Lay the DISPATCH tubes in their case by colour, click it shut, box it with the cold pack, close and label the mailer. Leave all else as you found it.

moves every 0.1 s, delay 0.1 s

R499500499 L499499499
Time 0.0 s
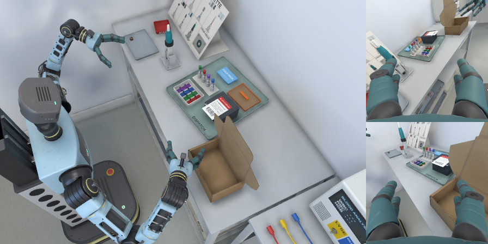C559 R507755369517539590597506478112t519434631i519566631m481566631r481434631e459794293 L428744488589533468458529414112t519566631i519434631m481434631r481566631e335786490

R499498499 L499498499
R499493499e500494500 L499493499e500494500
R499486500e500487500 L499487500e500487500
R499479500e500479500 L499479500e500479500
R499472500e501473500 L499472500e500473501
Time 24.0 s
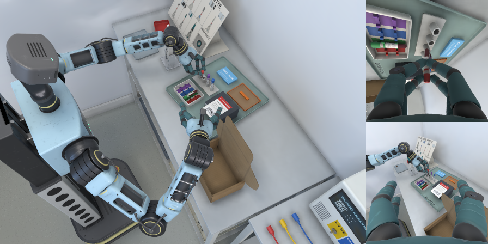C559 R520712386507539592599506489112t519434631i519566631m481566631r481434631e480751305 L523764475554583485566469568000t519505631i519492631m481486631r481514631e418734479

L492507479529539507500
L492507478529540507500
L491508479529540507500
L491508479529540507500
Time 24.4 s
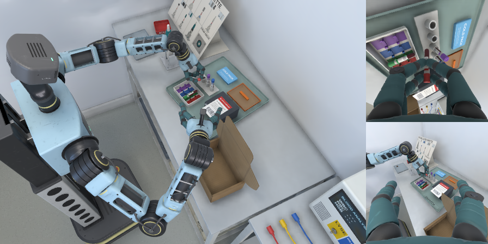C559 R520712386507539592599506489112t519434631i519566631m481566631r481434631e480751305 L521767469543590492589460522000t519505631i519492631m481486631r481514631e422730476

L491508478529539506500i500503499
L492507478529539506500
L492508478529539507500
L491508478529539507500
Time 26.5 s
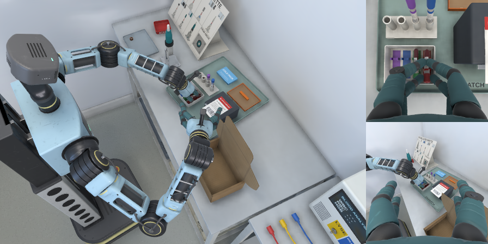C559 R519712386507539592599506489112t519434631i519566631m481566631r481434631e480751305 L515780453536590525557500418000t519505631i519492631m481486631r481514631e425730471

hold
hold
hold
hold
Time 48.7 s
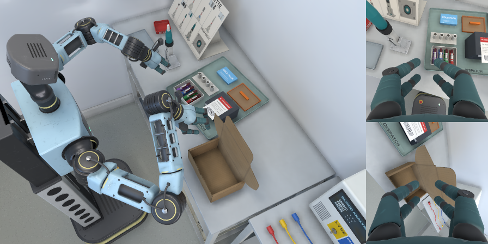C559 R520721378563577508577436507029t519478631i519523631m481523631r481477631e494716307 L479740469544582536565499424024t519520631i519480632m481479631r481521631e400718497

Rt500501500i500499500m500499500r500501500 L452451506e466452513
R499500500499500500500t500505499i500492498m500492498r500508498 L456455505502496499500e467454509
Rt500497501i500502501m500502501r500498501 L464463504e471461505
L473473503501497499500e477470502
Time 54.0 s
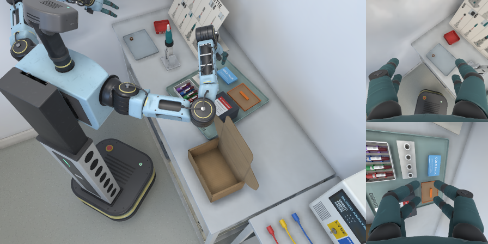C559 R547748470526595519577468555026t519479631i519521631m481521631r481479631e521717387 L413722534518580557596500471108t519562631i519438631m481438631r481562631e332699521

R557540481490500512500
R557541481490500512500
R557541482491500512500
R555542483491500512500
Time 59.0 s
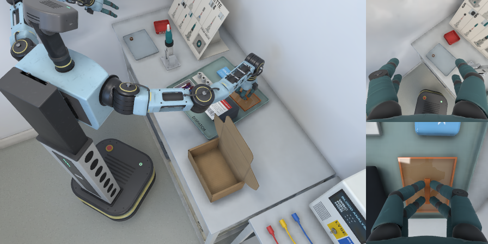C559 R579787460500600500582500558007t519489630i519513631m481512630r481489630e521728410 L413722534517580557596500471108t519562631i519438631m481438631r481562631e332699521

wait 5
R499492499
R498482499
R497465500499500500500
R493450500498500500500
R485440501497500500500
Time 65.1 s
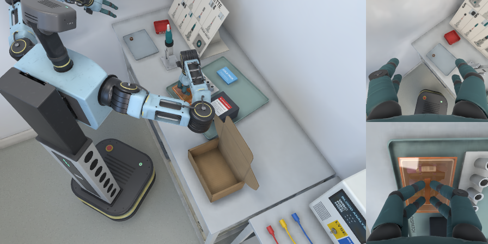C559 R511783463500600501582500557007t519490630i519513630m481513630r481490630e521723387 L412722534518580557596499471108t519562631i519438631m481438631r481562631e332699521

hold
R500504499
R499495499500499501500
R495480499500496501500
R490464499500492500500
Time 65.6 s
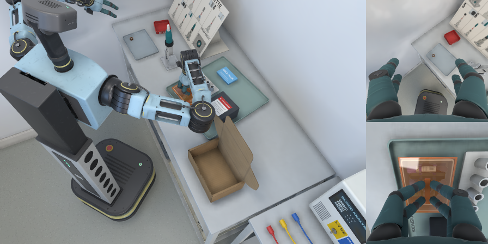C559 R511782463499600500581501558007t519490630i519513630m481513630r481490630e521723387 L413722534517580557596500471108t519562631i519438631m481438631r481562631e332699521

R481453498500487500500
R475451498500482500500
R471453498500479500500
R470455498500477500500
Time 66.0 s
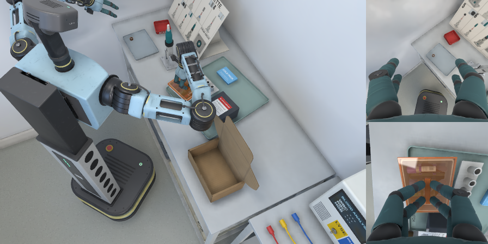C559 R505767463499600501571500571007t519490630i519513630m481513630r481490630e521721389 L412722534517580558596500471108t519562631i519438631m481438631r481562631e332699521

R470456498500476500500
R470458498499477500500
R474464498499480500500
R479472498499485500500
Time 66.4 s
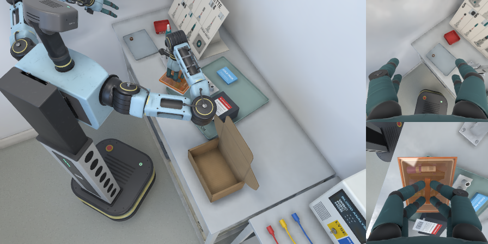C559 R496755463500600500552500586007t519490630i519513630m481513630r481490630e522721394 L413722534517580557596500471108t519562631i519438631m481438631r481562631e332699521

R487482499500490500500
hold
R497496499
hold
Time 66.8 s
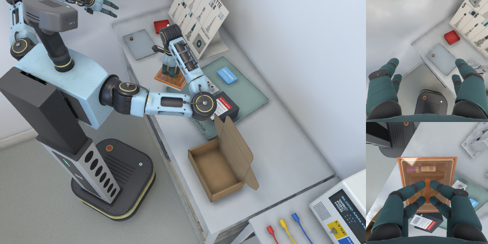C559 R493750463500600500544500590007t519490630i519513630m481513630r481490630e522720397 L413722534517580557596500471108t519562631i519438631m481438631r481562631e332699521

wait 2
B500500499
B499499493
B497497481
B494494467
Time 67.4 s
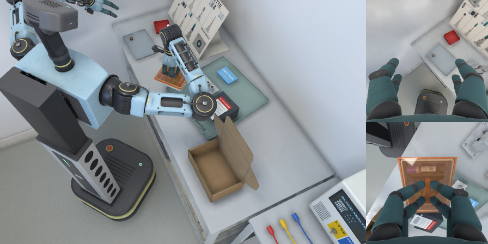C559 R493750461500600500545500589007t519490630i519513630m481513630r481490630e522720393 L414722534518580557595499470108t519562631i519438631m481438631r481562631e334699522

B492492453
B491490442
B489489432
B488488426
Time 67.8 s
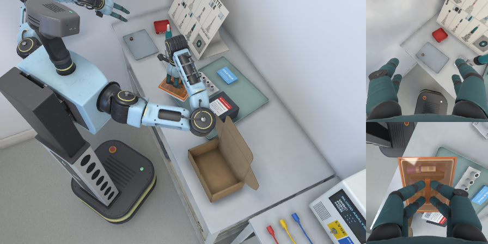C559 R501750442500600500557500582007t519490630i519513630m481513630r481490630e519720368 L432722525526580554590500457108t519562631i519438631m481438631r481562631e354699525

B487487422
B487487420
B487487422
B487488426
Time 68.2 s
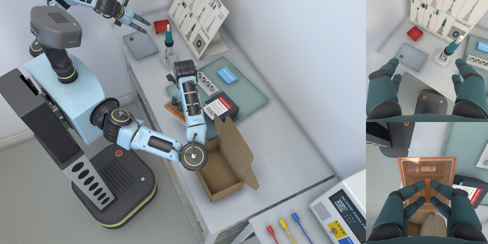C559 R506750410499600500574500567007t519490630i519513630m481513630r481490630e507720334 L458722506537580547579500438108t519562631i519438631m481438631r481562631e381699524

B489489433
B490490442
B493492454
B495494467
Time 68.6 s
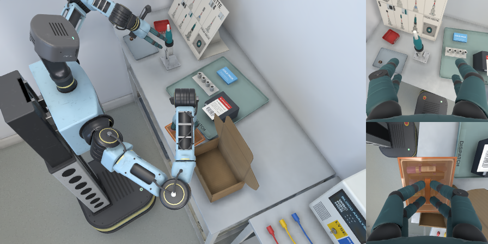C559 R505750384500600501585500553007t519490630i519513630m481513630r481490630e494720310 L475722487545580540566500425108t519562631i519438631m481438631r481562631e402699518

B497497481
B499497493
B502491498
B504479498
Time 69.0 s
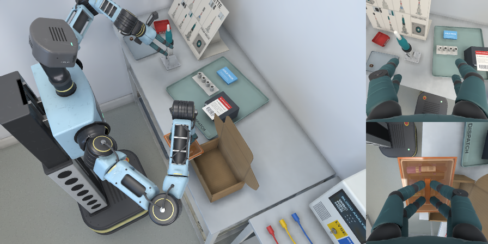C559 R505750377500600500587500548007t519490630i519513630m481513630r481490630e492720305 L479722481547580537562500422108t519562631i519438631m481438631r481562631e407699516

B505466495
B507455493
B509446492
B510440491
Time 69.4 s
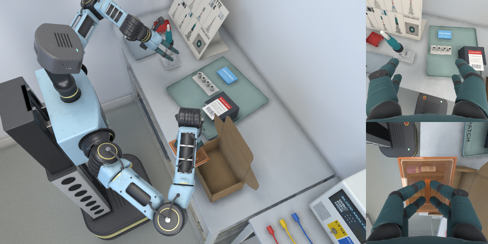C559 R513750363500600500588500547007t519490630i519513630m481513630r481490630e500720289 L489722468548580536561499421108t519562631i519438631m481438631r481562631e419699502

B510437491
B509436490
B509437491
B509441491
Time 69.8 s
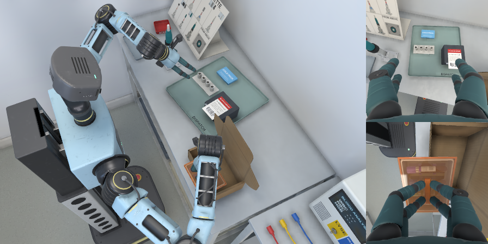C559 R528750339500600500589500545007t519490630i519513630m481513630r481490630e512720265 L507722444549580535559500419108t519562631i519438631m481438631r481562631e437699480

B509448492
B507456493
B505467495
B503479497
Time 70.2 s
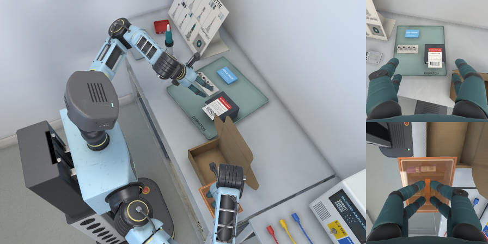C559 R539751318499600501590500543007t519490630i519513630m481513630r481490630e521720248 L521722424549580534557500418108t519562631i519438631m481438631r481562631e450699464

B502491499
hold
hold
hold
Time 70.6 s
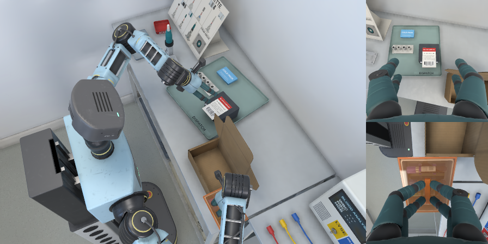C559 R540750316500600500590500543007t519490630i519513630m481513630r481490630e523720246 L522722422550580534557500418108t519562631i519438631m481438631r481562631e451699462

hold
hold
hold
hold
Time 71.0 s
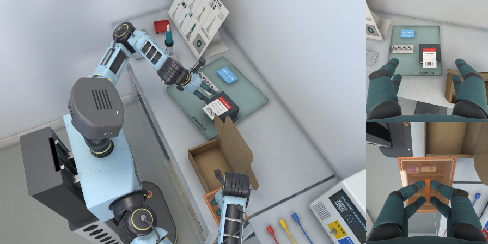C559 R541750315500600500591500542007t519490630i519513630m481513630r481490630e522720245 L523722421549580534557500418108t519562631i519438631m481438631r481562631e452699462

hold
L502504507
L506509515
L513518528
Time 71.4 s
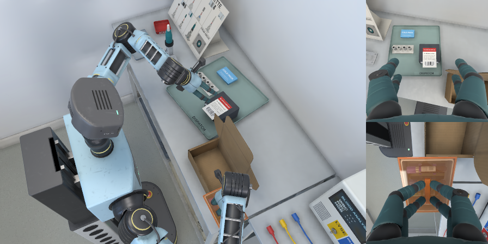C559 R541750315500600500590500543007t519490630i519513630m481513630r481490630e522720245 L523722422550580534557500418108t519562631i519438631m481438631r481562631e451700462

L519526539
L524532549
L526535554
L527537557
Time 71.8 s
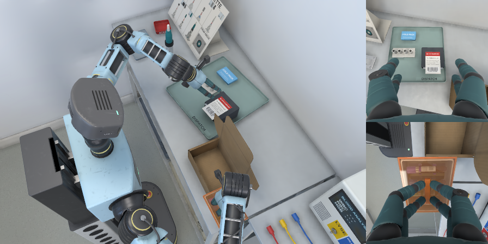C559 R541750315500600500590500543007t519490630i519513630m481513630r481490630e522720245 L529730434549580534557500418108t519562631i519438631m481438631r481562631e446705465

L527537557501501499500
L528538558
L528538558
L528538558
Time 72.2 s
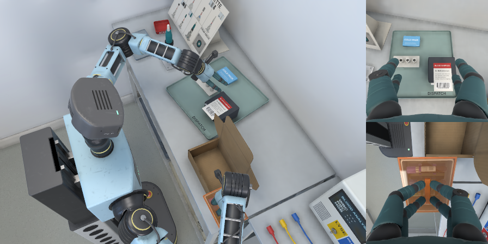C559 R541750315500600500590500543007t519490630i519513630m481513630r481490630e522720245 L539742451549580533556500417108t519562631i519438631m481438631r481562631e444711466

L528538558
L528537557
L528537557
L528537557501501499500
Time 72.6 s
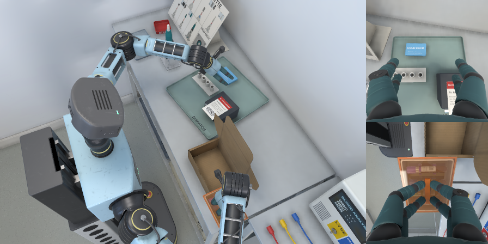C559 R541750316500600500590500543007t519490630i519513630m481513630r481490630e522720245 L548754469549580533556500417108t519562631i519438631m481438631r481562631e446715465

L527538556
L525541551
Rt500506498m500487495 L522543542
L516540529
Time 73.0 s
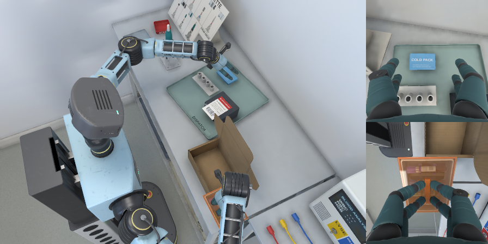C559 R541750316500600500590500543007t519490630i519513630m481513630r481490630e522720245 L557766486550580533556500417108t519562631i519438631m481438631r481562631e454720462

L510532516
L504520507
hold
hold
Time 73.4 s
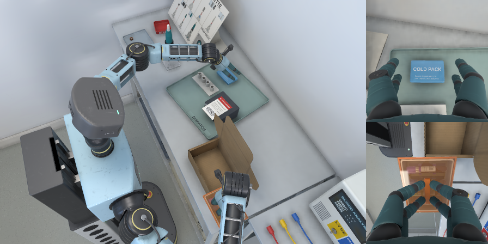C559 R541750316500600500590500543007t519489631i519513630m481513630r481489630e522720245 L561776492550580533556500417108t519562631i519438631m481438631r481562631e458723460

hold
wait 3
L500499499
L500499498
hold
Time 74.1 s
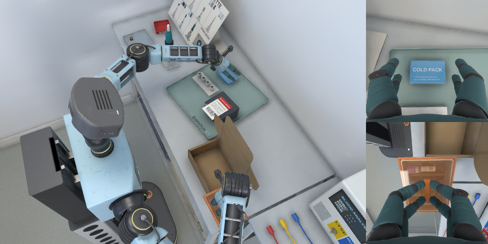C559 R541750316500600500590500543007t519489631i519513630m481513630r481489630e522720245 L561777492550580534556500417108t519562631i519438631m481438631r481562631e458723460

hold
hold
hold
L501505501
L504512503
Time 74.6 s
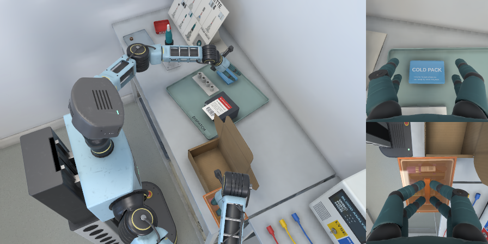C559 R541750316500600500590500543007t519489631i519513630m481513630r481489630e522720245 L561777492550580534556500417108t519562631i519438631m481438631r481562631e458723460

L506519504
L507523505
L506522504
L504518503500500500500
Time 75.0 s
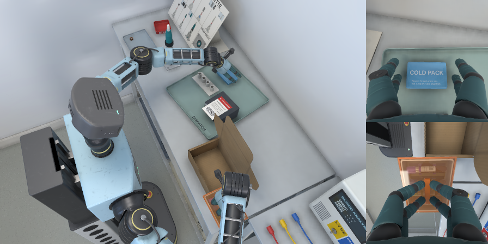C559 R541750316500600500590500543007t519489631i519513630m481513630r481489630e522720245 L563783493550580533556500417108t519562631i519438631m481438631r481562631e462726457

L501512501
L500506500
hold
hold
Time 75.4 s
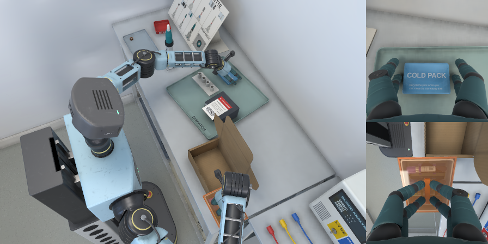C559 R541750316500600500590500543007t519489631i519513630m481513630r481489630e522720245 L564787493550580533555500417108t519562631i519438631m481438631r481562631e464728455

hold
Lt500495500i500505500m500505500r500495500
Lt500490500i500510500r500490500
Lt500493500m500505500
Li500503499m500505500r500497499
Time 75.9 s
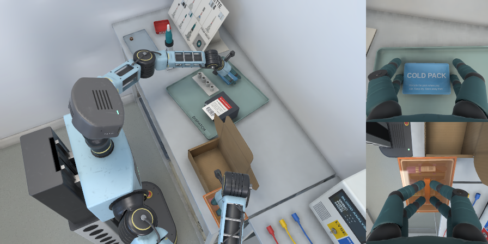C559 R541750316500600500590500543007t519489631i519513630m481513630r481489630e522720245 L564787494550580533556500417092t519554632i519446632m481441631r481556631e464728455

Li500499500m500503501r500499500
Lt500497500i500505501m500509502r500493501
Lt500491501i500513502m500516503r500485503
Lt500487501i500521501m500524502r500477502
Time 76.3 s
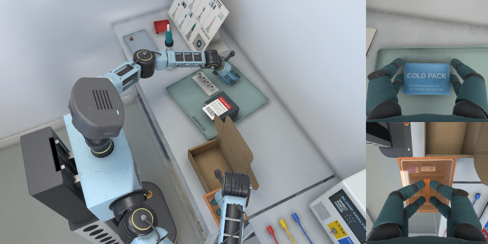C559 R541750316500600500590500543007t519489631i519513630m481513630r481489630e522720245 L564787494550580533556500417083t519550632i519451632m481443631r481556631e464728455

Lt500489501m500523502r500477502
Lt500506499i500491498m500504500r500497500
Lm500505499r500496499
Lr500495500
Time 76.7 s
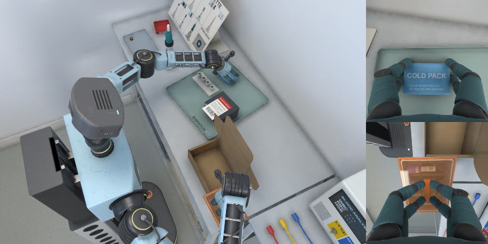C559 R541750316500600500590500543007t519489631i519513630m481513630r481489630e522720245 L564787494550580533556500417078t519549632i519455632m481443631r481556631e464728455

Lm500507500r500493500
Lm500508501
Lm500509501r500492501
Lm500510501r500491501
Lr500490502
Lm500511502r500489502
hold
L498497499m500512502r500488502
L498490499m500513502r500487502
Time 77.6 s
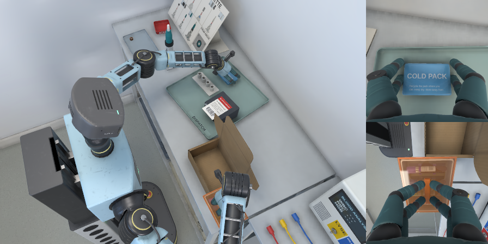C559 R541750316500600500590500543007t519489631i519513630m481513630r481489630e522720245 L564787494550580533556500417087t519551631i519448631m481444630r481556630e464728455

L497480498m500514502r500486502
L494465496
L490452491500501500500m500515502r500485502e485476514
L481448481m500516502r500484502e474475519
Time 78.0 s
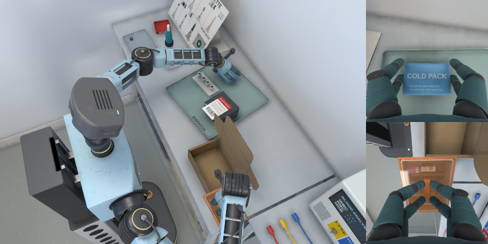C559 R541750316500600500590500543007t519489631i519513630m481513630r481489630e522720245 L563778493550580534555500417087t519552631i519448631m481444630r481556630e461724458

Rt500508497i500489496 L472451469499502500500r500483502
L463459458499502500500m500517502
L459467450499503500500m500518503r500482502
L457474445500503501500r500481502
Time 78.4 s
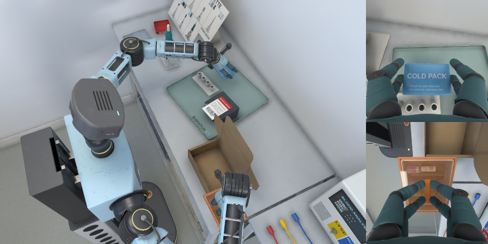C559 R541750316500600500590500543007t519490630i519513631m481513630r481489630e522721246 L554764482551580532554500416087t519552631i519448631m481444630r481556630e449718465

L457479442500503501500m500519502
L458483440500503501500m500520502r500480502
L460488439499503501500m500521502
L461492437499503501500r500479502
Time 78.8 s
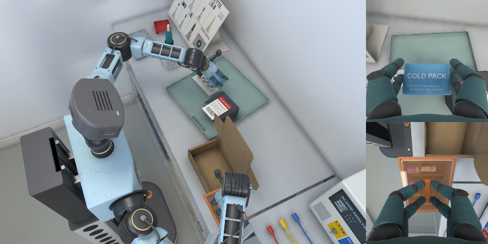C559 R541750316500600500590500543007t519490630i519513631m481513630r481489630e522721246 L541759464552579531551500414087t519552631i519448631m481444631r481555630e438716468

L462495436499503501500m500522501r500478502
L462496435499503501500
L462497435499503500500m500523501r500477502
L463498435499503500500m500523501r500476502
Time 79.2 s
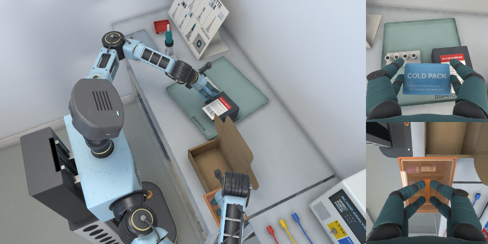C559 R541750316500600500590500543007t519490630i519513631m481513630r481489630e523721246 L529757444553580529548500413087t519552631i519448631m481445631r481556630e435715468

L466499434500503500500m500524501r500475502e514497498
L471499432500503501500
L478499430500503501500m500525500r500474501
L488500427499503501500r500473501
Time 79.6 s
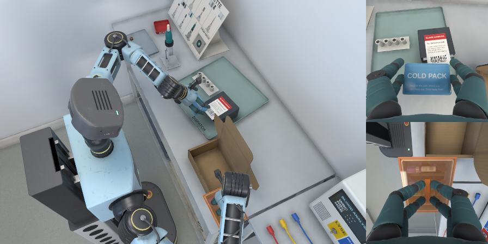C559 R541750316500600500591500543007t519490630i519513631m481513630r481489630e522721246 L520757424554580528546500411087t519552631i519448631m481445631r481556631e441715467

L498501427m500526500
L508503427499502500500r500472501
L515504429500502500500m500527500r500471501
L522506431500503500500
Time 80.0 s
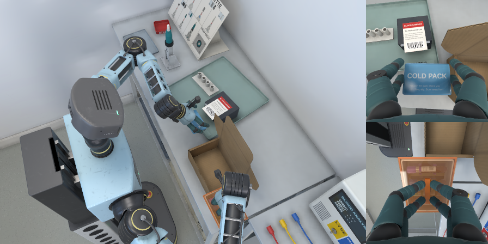C559 R541750315500600500590500543007t519490630i519513631m481513630r481489630e522720246 L521758402554580527544500410087t519552631i519448631m481445631r481555631e463716458

L527507433m500528500r500470500
L533509436
L536511439499502500500m500529500r500469500
L538512443r500468500
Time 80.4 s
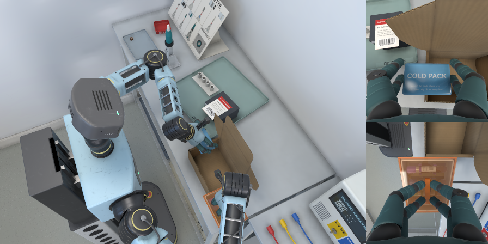C559 R541750315500600500590500543007t519490630i519513631m481513630r481489630e522720246 L531761381554580526543501409087t519552631i519448631m481445630r481555631e481718440

L537511448499502499500m500530500
L531509459m500531500r500467499
L523507470
L513504483m500532500r500466499
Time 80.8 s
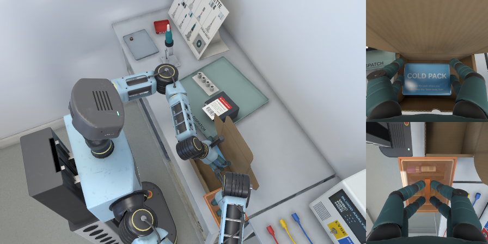C559 R541750315500600500590500543007t519490630i519513631m481513630r481489630e522720246 L541764366554580525542501409087t519552631i519448631m481445630r481555631e489719426

Lr500466499
Lm500533500r500465499
hold
Lm500534499r500464498
Lm500535499
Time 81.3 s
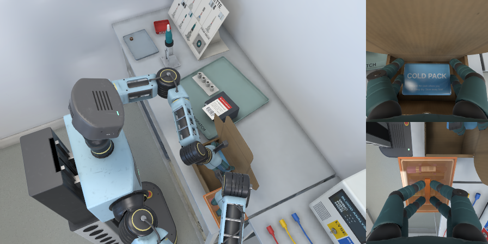C559 R541750315500600500590500543007t519490630i519513631m481513630r481489630e522720246 L543765364555580524541500409087t519552631i519448631m481445630r481555631e489720424

Lr500463498
Lm500536499
hold
L498499502m500537499r500462498
Lr500462497
Lm500538498r500461497
hold
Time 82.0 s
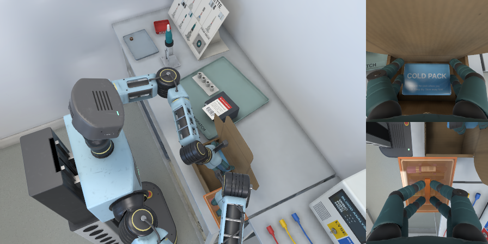C559 R541750315500600500590500543007t519490630i519513631m481513630r481489630e522720246 L543765365555580524541500409087t519552631i519448631m481445630r481555631e489720424

Lm500539498
Lm500540498
Lr500460497
L499503500t500503500i500498500m500539499r500462498
L499511500
L500523500t500502500i500498500
L500538500r500461498
L501546500500501500500m500540499
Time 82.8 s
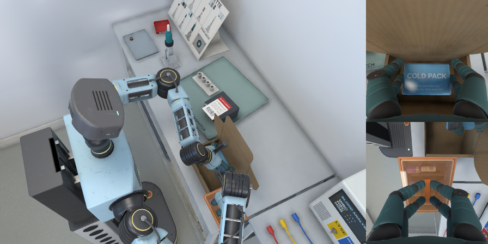C559 R541750315500600500590500543007t519490630i519513631m481513630r481489630e522720246 L543769364555580524541500409091t519554631i519447631m481445631r481555631e489722424

L500547500
L500539500
L499530500
L498519500
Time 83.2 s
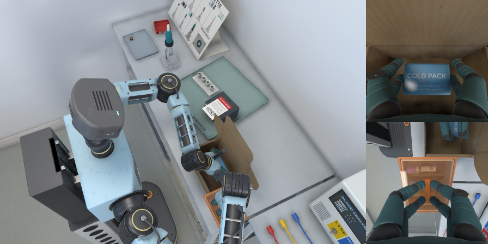C559 R541750315500600500590500543007t519490630i519513631m481513630r481489630e522720246 L544783364555580524540500409091t519554631i519446631m481445631r481555631e489728422

L498510501m500541498r500461499
hold
hold
Lm500541498r500460499
